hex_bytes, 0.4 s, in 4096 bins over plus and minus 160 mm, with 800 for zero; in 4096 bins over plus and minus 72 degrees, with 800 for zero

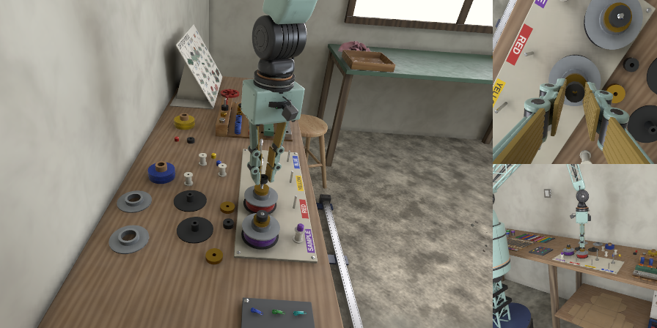R 74 491 714, 0 100 0, -93 0 -36, 26. Base. Camera 610, 3 55 84, 100 -6 0

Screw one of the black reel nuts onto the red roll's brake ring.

7FF811818800800800E58800800800
